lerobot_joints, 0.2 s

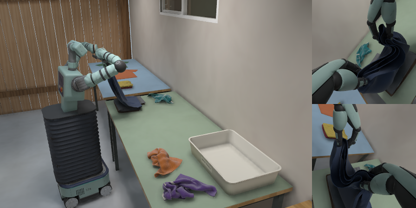R joints 111 51 -54 126 129 -115 123, 357 -18 340, -11 3 -99, 94 32 -10, 0, tips 15 51 100, 18 64 105, 3 62 105. L joints 126 79 -76 134 127 -87 93, 362 111 338, -11 -2 -99, -93 36 10, 0, tips 13 -52 100, 18 -64 105, 4 -64 105. Torso joints 216. Base. Camera -311 -2133 939, 43 82 -38, 88 -48 -3
{"right_j1.pos": 111.5, "right_j2.pos": 51.3, "right_j3.pos": -53.8, "right_j4.pos": 126.3, "right_j5.pos": 129.2, "right_j6.pos": -114.9, "right_j7.pos": 122.9, "right_grip.pos": 0, "right_thumb_x.pos": 15.0, "right_thumb_y.pos": 51.4, "right_thumb_z.pos": 100.5, "right_index_x.pos": 18.2, "right_index_y.pos": 64.3, "right_index_z.pos": 105.3, "right_middle_x.pos": 2.9, "right_middle_y.pos": 62.1, "right_middle_z.pos": 105.4, "left_j1.pos": 125.9, "left_j2.pos": 78.7, "left_j3.pos": -75.6, "left_j4.pos": 134.4, "left_j5.pos": 127.4, "left_j6.pos": -87.2, "left_j7.pos": 93.0, "left_grip.pos": 0, "left_thumb_x.pos": 13.2, "left_thumb_y.pos": -52.1, "left_thumb_z.pos": 100.0, "left_index_x.pos": 17.8, "left_index_y.pos": -64.3, "left_index_z.pos": 105.4, "left_middle_x.pos": 3.5, "left_middle_y.pos": -64.3, "left_middle_z.pos": 105.3, "t1.pos": 215.8, "forward.pos": 0.0, "left.pos": 0.0, "turn_left.pos": 0.0}

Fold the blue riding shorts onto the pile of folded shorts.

{"right_j1.pos": 109.6, "right_j2.pos": 51.1, "right_j3.pos": -53.7, "right_j4.pos": 128.2, "right_j5.pos": 128.0, "right_j6.pos": -115.9, "right_j7.pos": 125.4, "right_grip.pos": 0, "right_thumb_x.pos": 16.6, "right_thumb_y.pos": 69.6, "right_thumb_z.pos": 88.8, "right_index_x.pos": 17.4, "right_index_y.pos": 45.6, "right_index_z.pos": 101.0, "right_middle_x.pos": 3.4, "right_middle_y.pos": 51.6, "right_middle_z.pos": 101.6, "left_j1.pos": 125.1, "left_j2.pos": 78.1, "left_j3.pos": -77.0, "left_j4.pos": 135.3, "left_j5.pos": 124.4, "left_j6.pos": -84.8, "left_j7.pos": 92.4, "left_grip.pos": 0, "left_thumb_x.pos": 16.7, "left_thumb_y.pos": -69.5, "left_thumb_z.pos": 88.4, "left_index_x.pos": 17.1, "left_index_y.pos": -44.3, "left_index_z.pos": 100.4, "left_middle_x.pos": 3.6, "left_middle_y.pos": -55.0, "left_middle_z.pos": 102.4, "t1.pos": 213.9, "forward.pos": 0.0, "left.pos": 0.0, "turn_left.pos": 0.0}
